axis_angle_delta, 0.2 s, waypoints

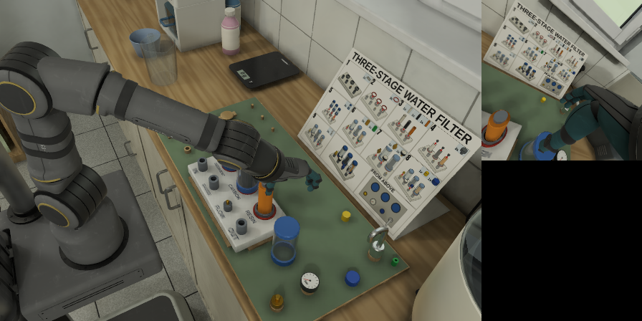R 447 -170 220, 8 14 -99, 96 -28 4, 70, tips 12 -2 105, 18 81 105, 3 81 105. Base. Camera 133 -571 822, 32 61 -72, 89 -46 -1

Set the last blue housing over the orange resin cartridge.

position: -1.3 -2.4 -4.9; rotation: -0.74 0.34 0.58 8.5; gripper: 7.1; thumb: 0.0 0.0 0.0; index: 0.1 0.0 0.0; middle: 0.0 0.1 0.0
